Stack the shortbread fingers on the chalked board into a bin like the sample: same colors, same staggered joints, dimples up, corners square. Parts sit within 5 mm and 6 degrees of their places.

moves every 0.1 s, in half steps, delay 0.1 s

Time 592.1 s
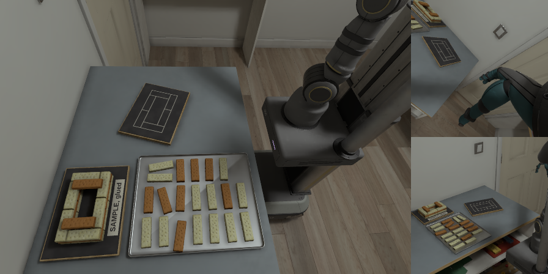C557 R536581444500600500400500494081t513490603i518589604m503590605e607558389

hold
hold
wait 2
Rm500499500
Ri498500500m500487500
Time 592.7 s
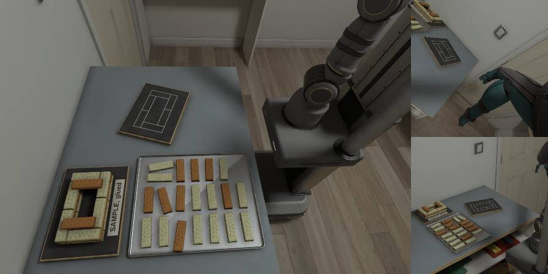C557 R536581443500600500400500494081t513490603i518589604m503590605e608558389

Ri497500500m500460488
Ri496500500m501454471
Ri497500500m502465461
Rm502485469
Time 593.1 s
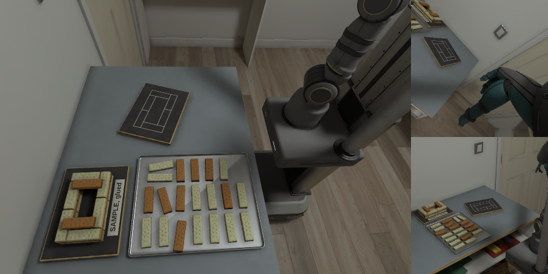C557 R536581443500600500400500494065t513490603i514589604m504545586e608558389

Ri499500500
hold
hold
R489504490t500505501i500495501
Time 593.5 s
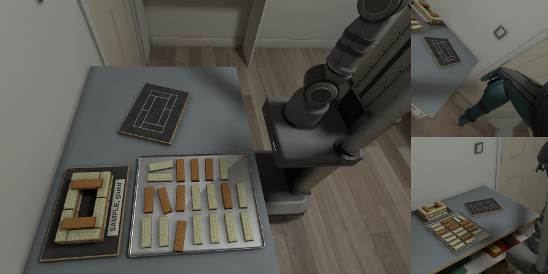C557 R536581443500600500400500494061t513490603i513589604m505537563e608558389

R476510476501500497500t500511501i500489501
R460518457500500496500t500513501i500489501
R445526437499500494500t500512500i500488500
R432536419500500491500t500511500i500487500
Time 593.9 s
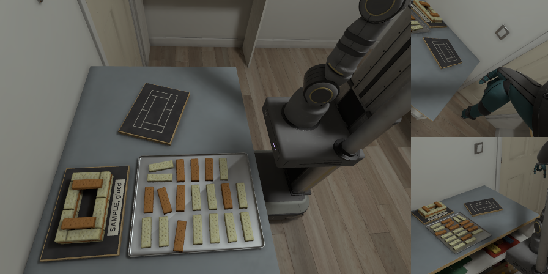C557 R533583439501600500400501494044t513501605i513578605m505537563e608558388

R422542402500498491500t500512500i500488500
R419548390500498491500t500504500i500497500
R421550385501498493500t501513499i501489499m500500498
R423552381499500494500t500502500i500496500m500499500
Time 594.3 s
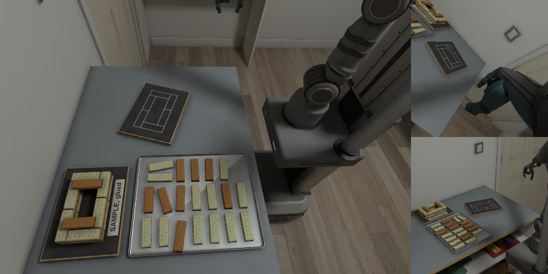C557 R521590423507600501400507494027t513512605i513566605m505537563e608558387

R426552378499500494500t500503500
R432554377499500494500t500504499i500495499
R438554374t501516496i501484496m500500498
R443554372t500501500i500499500m500501500
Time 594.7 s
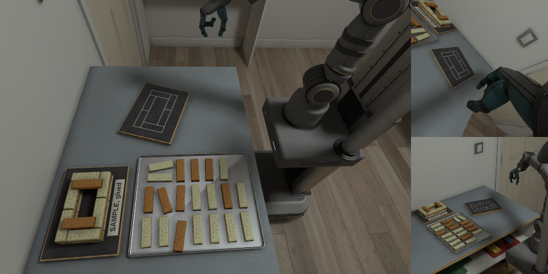C557 R510598404510599501401511494016t513518604i513558605m505536563e605558386

R449554369499498498500i499506501
R455556369m500500501
R459558369
R465558366
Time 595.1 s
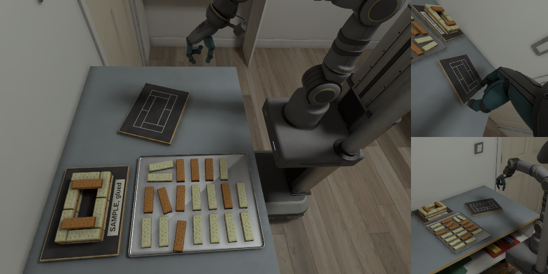C557 R502607383512599501401512493017t513518604i513560605m506537562e601558386

R471558366499498503500
R478558365
R484558364500498504500
R487558363498500505500
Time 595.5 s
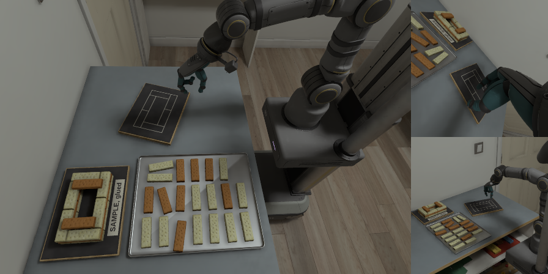C557 R497616362511599501401511493018t513518604i513561605m506536562e594558384

R492560363499500507500
R499560364499500507500
R503562364499498507500
R509562366498498510500
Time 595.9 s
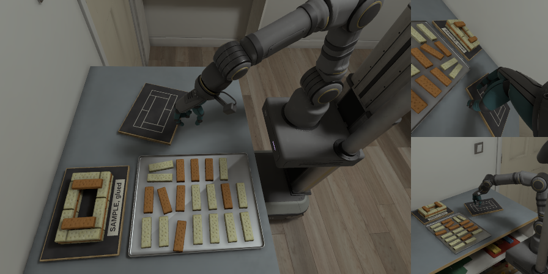C557 R496626340508600501401508492018t513518604i513561605m506536562e587559380

R513564366498498510500
R519566368498500510500
R522568371498500510500
R523568384499500512500
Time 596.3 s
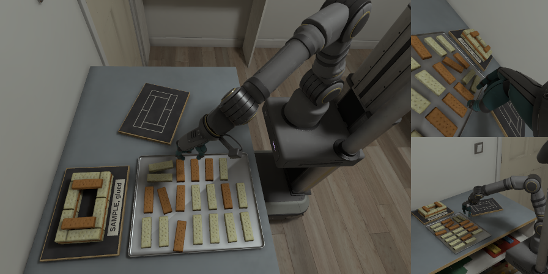C557 R498636318503600501400503492018t513518604i513561605m506536562e579563373

R524566399498500510500
R518560424497500508500
R513550448498500505500
R507534472
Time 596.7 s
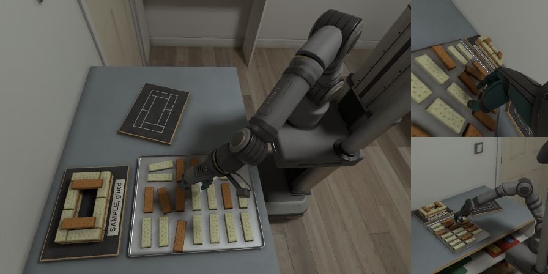C557 R501647302498600500400498492018t513518604i513561605m506536562e574568364

hold
hold
hold
hold
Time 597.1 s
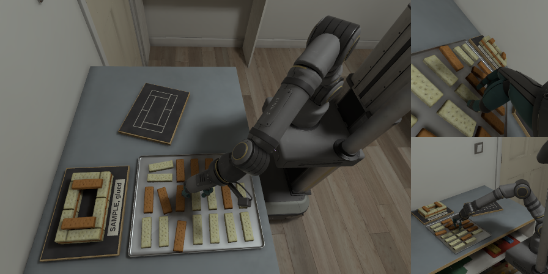C557 R502650300497600500400497492018t513518604i513561605m506536562e573569361

hold
hold
R499498503
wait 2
R500500504
R500506504498498501500
R502510504
R502514504
R501514502
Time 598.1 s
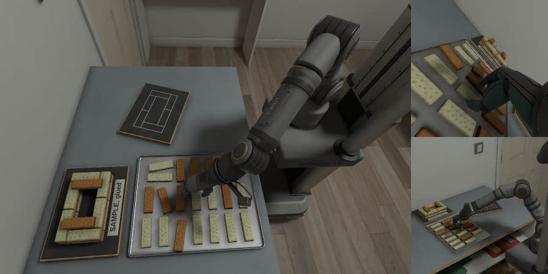C557 R502650300497600500400497491018t513518604i513561605m506536562e573569361

R501514502
R499514503t500503500i500498500
R499510503t500505500i500496500
R499508503
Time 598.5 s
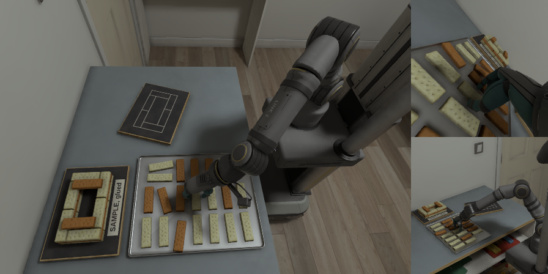C557 R502653300497600499400497491018t513518604i513561605m506536562e573570360

Rt500504500i500496500
Rt500504500i500497500
Rt500499500i500501500
Rt500503499i501497499m500500499
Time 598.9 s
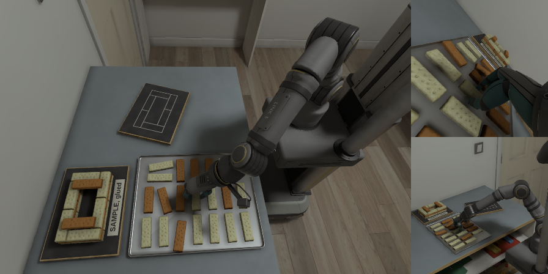C557 R502654300497600499400497491011t513523604i513557605m506536562e573570360

Rt500507498i501493498m500500497
Rt500509498i501491498
R499488503m500500497
R500474504500498500500m500500497
R497456517501492497500t501508498
R495444537502482495500m500500497
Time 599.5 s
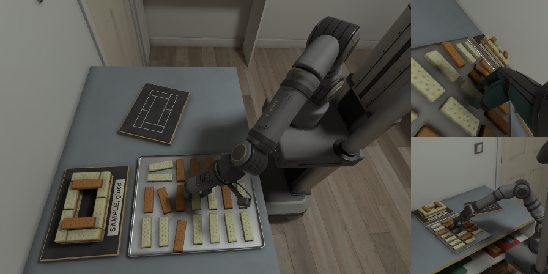C557 R502652301497600499401497490010t513524604i513556605m506537558e573570360

R490442564502472490500
R486446585502462486500
R481454597502456486500m500500498
R473462600503450488500
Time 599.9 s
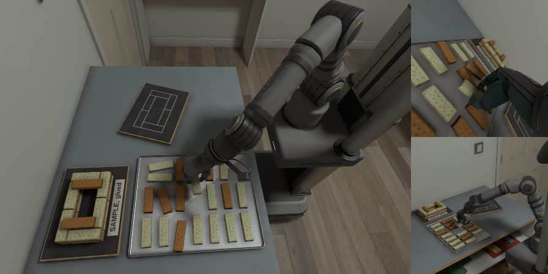C557 R501643310502600501403502475010t513524604i513556605m506537555e575565369

R466470599505448491500
R461476597504446494500m500501498
R456482595502446495500
R452486592501446497500
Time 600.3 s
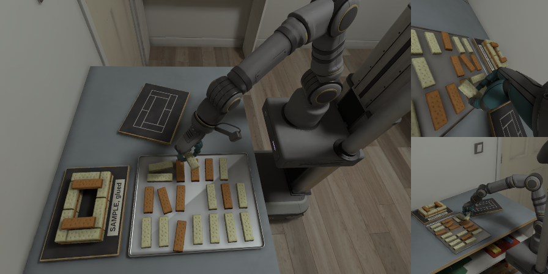C557 R496639326507600505414508450010t513524604i513556605m506537553e575563379

R447490590500446500500
R441494587498448501500
R435498583497448503500
R430502578495448504500e431558569
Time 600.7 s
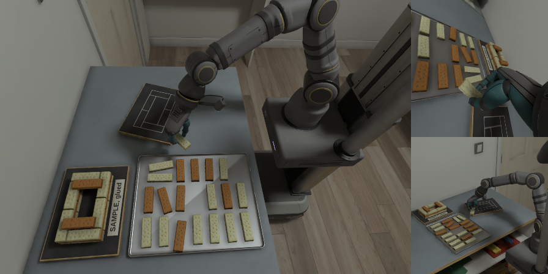C557 R488637340506600507432509427010t513524604i513556605m506538553e569566389

R424506575492448506500e424572566
R421512572490448507500
R420520565487452506500
R423528557487456506500
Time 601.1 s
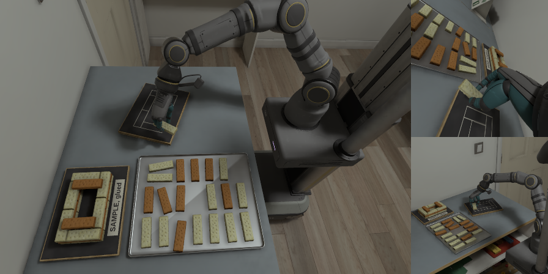C557 R475638351502600504456504410010t513524604i513556605m506538552e558576399

R437538544489464505500
R453544532491474504500
R470538521495484503500
hold
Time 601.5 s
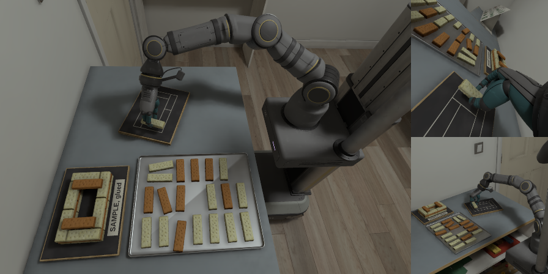C557 R465644358500600497474497404010t513524604i513556605m506538552e547591402

hold
hold
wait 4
R501498497
hold
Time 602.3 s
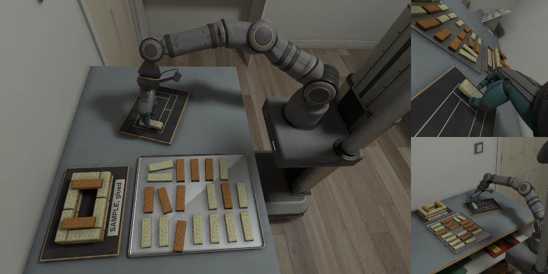C557 R464646359499600497476497403010t513524604i513556605m506538552e544595401

hold
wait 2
R501500502
R501504502
R500508504
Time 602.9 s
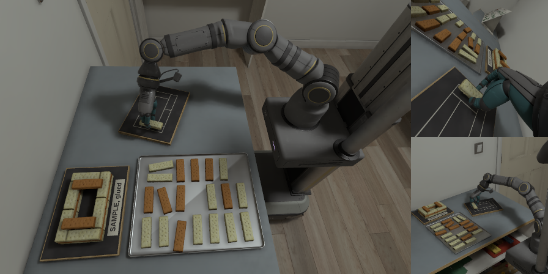C557 R464646358499600497476497403010t513524604i513556605m506538552e544595401

R500512504500498500500
R500514504
R501514502
R500516500
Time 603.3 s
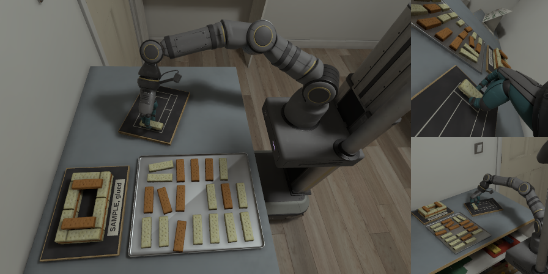C557 R464648359499600497476497403010t513524604i513556605m506538552e544596402

R500514500t501505499i500495499
R501510502t500501500i500499500
R501506502t500499500i500501500
Rt500498500i501501500
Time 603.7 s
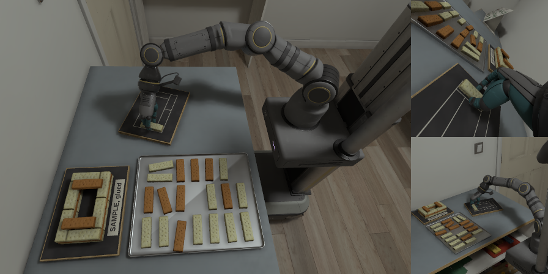C557 R464650359500600497477497403011t513523604i512556605m506538552e544597402

R500500500t500498500i500502500
Rt500497500i500503500
Ri500502500
Rt500497500m500499504
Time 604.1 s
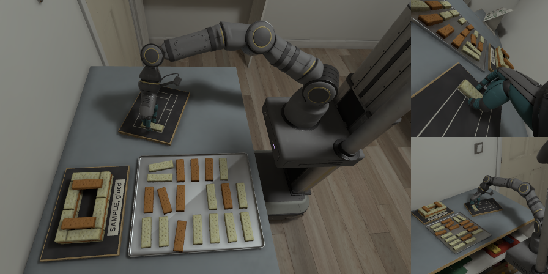C557 R464651359499600497477497403015t513521604i513559605m506538552e544597402

Ri500501500m500498506
R500486500t500498500m500498506
R501472497m500500505
R505454482500508500500i500501500m500501504
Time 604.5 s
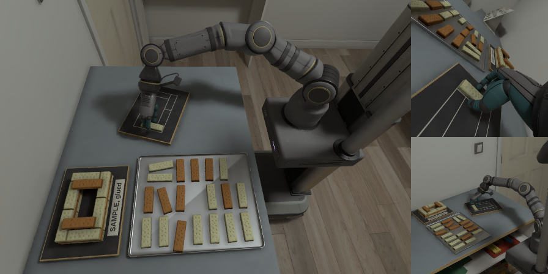C557 R464651359499600497477497403017t513518604i513560605m506536558e544597402

R512442459500518500500
R522442433500530500500
R530450411500540500500
R537462399500548500500
